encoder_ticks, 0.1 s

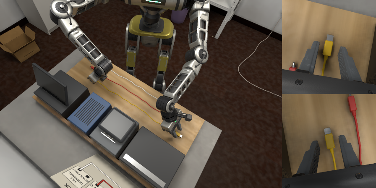R joints 96 36 -125 98 -90 88 -2, 392 -271 42, -23 -44 -87, -89 46 1, 35. L joints 67 7 -65 40 29 -88 94, 635 206 42, 23 44 -87, 89 -46 0, 35. Torso joints 405. Base. Camera 932 30 889, -49 -3 -87, -14 99 5
3143,2453,625,3161,1026,3053,2022,35,2815,2124,1312,2502,2377,1052,3112,35,405,0,0,2048

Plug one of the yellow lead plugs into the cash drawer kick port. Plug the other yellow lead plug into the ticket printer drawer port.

3128,2455,619,3157,1012,3040,2024,35,2810,2112,1312,2465,2372,1077,3111,35,405,0,0,2048
